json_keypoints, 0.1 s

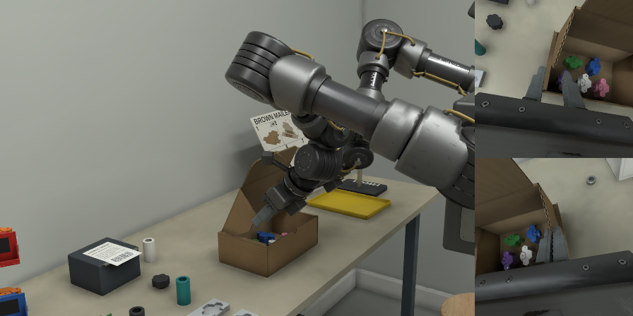R 557 -58 143, 76 -4 -65, -7 -100 -3, 2. L 539 145 141, 68 -2 -73, -2 -100 0, 28. Base. Camera -123 1111 607, 58 -77 -27, -80 -60 -3
{"right": {"points": [466.3, -54.1, 220.9, 557.9, -47.6, 143.0, 556.4, -69.3, 142.4]}, "left": {"points": [457.1, 147.0, 229.2, 538.5, 120.8, 141.6, 539.6, 168.6, 141.4]}, "base": [0.0, 0.0, 0.000]}

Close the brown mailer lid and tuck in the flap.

{"right": {"points": [466.9, -53.5, 219.3, 558.1, -48.3, 140.8, 556.6, -68.2, 140.3]}, "left": {"points": [459.3, 177.4, 247.3, 534.0, 131.5, 154.4, 534.6, 219.3, 153.0]}, "base": [-0.1, 0.0, 0.000]}
